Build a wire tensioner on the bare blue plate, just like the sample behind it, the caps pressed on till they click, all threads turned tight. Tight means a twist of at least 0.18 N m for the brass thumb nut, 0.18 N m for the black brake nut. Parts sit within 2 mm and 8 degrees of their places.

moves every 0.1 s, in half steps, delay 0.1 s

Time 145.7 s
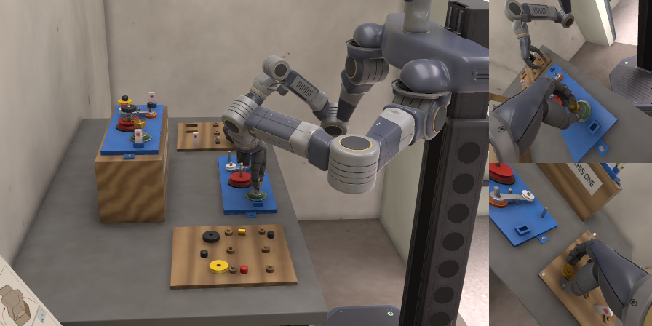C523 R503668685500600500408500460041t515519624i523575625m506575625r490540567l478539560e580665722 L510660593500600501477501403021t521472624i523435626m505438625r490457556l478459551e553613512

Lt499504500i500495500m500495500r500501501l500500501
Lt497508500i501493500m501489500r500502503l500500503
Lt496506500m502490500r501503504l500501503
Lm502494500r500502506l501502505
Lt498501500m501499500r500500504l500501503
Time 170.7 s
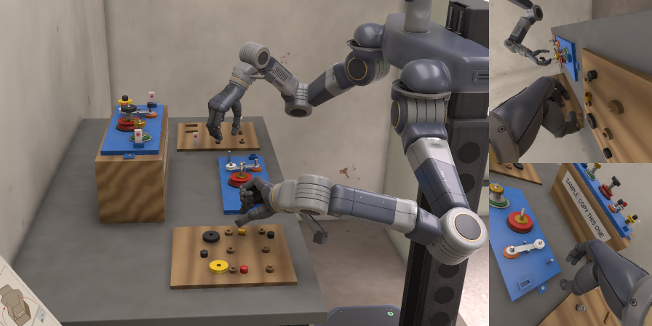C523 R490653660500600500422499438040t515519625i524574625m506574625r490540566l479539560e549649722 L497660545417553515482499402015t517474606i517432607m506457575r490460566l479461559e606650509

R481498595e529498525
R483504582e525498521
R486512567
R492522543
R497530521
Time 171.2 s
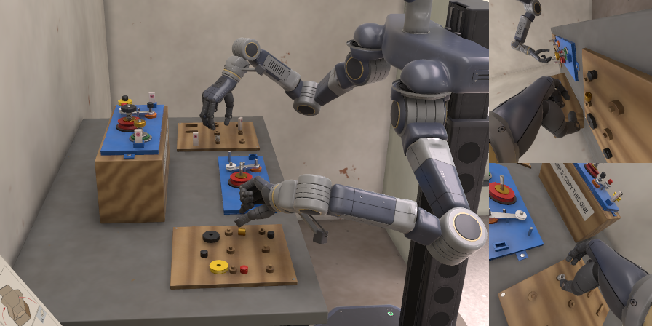C523 R485655681500600500422500438040t515519625i524574625m506574625r490540566l479539560e558649728 L497660545417553515482499402015t517474606i517432607m506457575r490460566l479461559e606651509

R499520508
hold
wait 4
R502498499
hold
R502498499
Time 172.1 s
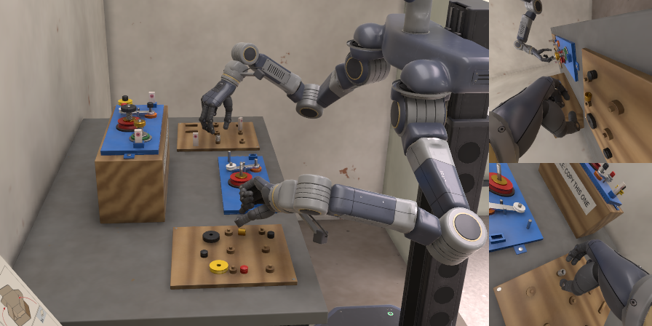C523 R484659684500600500422500438040t515519625i524574625m506574625r490540566l479539560e560652728 L497660545417553515482499402015t517474606i517432607m506457575r490460566l479461559e606651509

hold
hold
R503504500500504500500t500505500i500496500m500496500
R503510500500508500500t500506500i500495500m500495500
R501518502500510500500i500495500m500495500
R501526502500510500500t499501500i500499500m500499500
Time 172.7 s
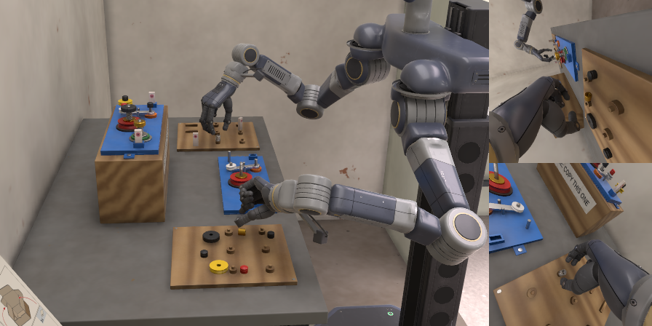C523 R484660684500600500420500440033t516523625i524571625m506571625r490540566l479539560e561653727 L497660545417553515482499402015t517474606i517432607m506457575r490460566l479461559e606651509

R503528500500506500500t500506499i500498500m500497499r500500499l500500499
R503526500t500502500i500498500m500498500r499500500l501500500
R500516500t500504499m500498499r500500499
Rt500499500i501500500m500501500r500500501
Ri500499500m501500500
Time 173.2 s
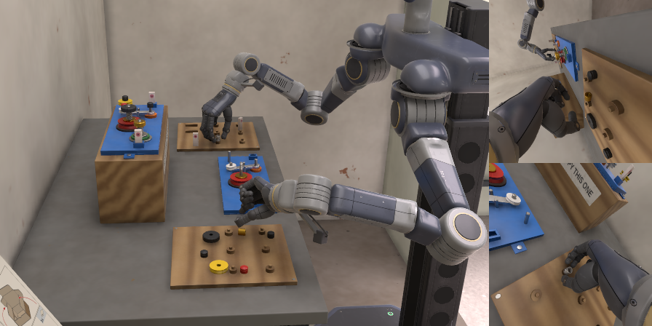C523 R484666684500600500417500444025t515528624i524567625m506567625r490540566l479539559e564657725 L497660545417553515482499402015t517474606i517432607m506457575r490460566l479461559e606651509

R503498500m500500501
L503502500
L505516503e503502503
Ri500501500 L506532508502502499500e506510508
L506538508
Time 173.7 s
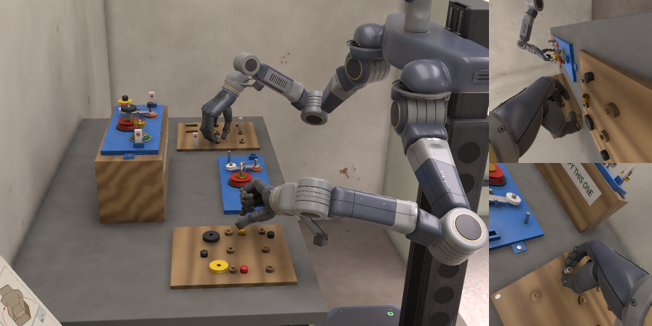C523 R484666684500600500417500444025t515527624i524566625m506567626r490540567l479539560e564657725 L498662545417554515482499402015t517474606i517432607m506457575r490460566l479461559e606651509

L504536505
L504530502
L503526500
L503516500
hold
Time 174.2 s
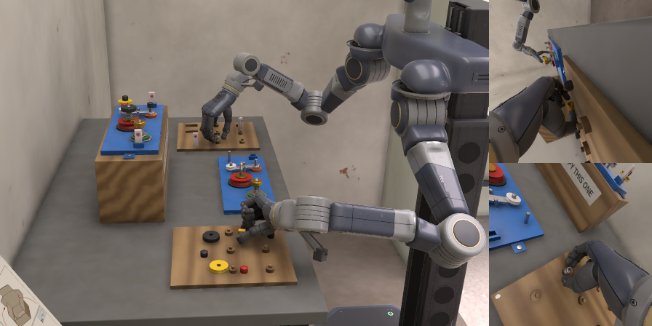C523 R484666684500600500417500444025t515527624i524567625m506567626r490540567l479539560e564657725 L498671546417554516481500402015t517474606i517432607m506457575r490460566l479461559e608656513

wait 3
Lt501500501
L502500499
hold
hold
Lt501497500i500504500
L502500499t501496500i500505500
Lt501496500
Lt501497500i500505500
